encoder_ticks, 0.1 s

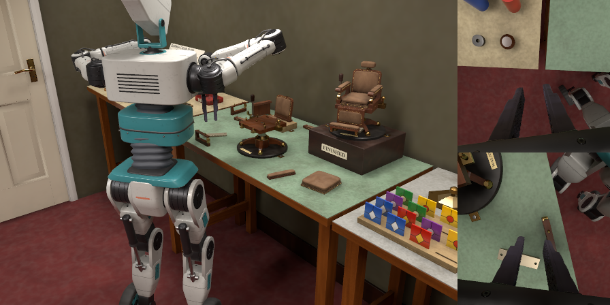R joints 113 38 -110 135 -81 74 62, 298 -130 121, 0 -1 -100, -50 87 -1, 33. L joints 89 51 -80 101 91 -99 26, 464 253 153, 0 0 -100, -42 -91 0, 33. Torso joints 392. Base. Camera -1421 -805 753, 87 30 -40, 31 -95 -4
3335,2481,794,3580,1129,2891,2756,33,3058,2628,1136,3202,3085,924,2341,33,392,0,0,2048

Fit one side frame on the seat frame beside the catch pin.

3289,2416,785,3571,1078,2860,2628,33,3059,2626,1135,3203,3084,923,2344,33,393,0,0,2048
